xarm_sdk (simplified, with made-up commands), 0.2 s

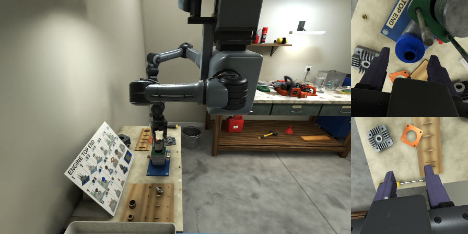R 405 -322 297, -1 25 -97, 100 2 0, 46. L 341 -89 140, -1 -1 -100, 91 41 -1, 62. Base. Camera 228 833 772, 1 -89 -46, -100 -2 0
right.set_servo_cartesian([404.6, -321.8, 297.2, 180.0, -14.6, 91.4])
right.set_gripper_position(417)
left.set_servo_cartesian([340.9, -89.0, 140.2, -179.5, 0.3, 114.4])
left.set_gripper_position(558)
base.move(0.0, 0.0, 0.0)

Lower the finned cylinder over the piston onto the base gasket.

right.set_servo_cartesian([423.0, -310.5, 279.0, 178.8, -13.2, 96.7])
right.set_gripper_position(381)
left.set_servo_cartesian([341.5, -87.8, 187.5, -178.9, 0.9, 126.8])
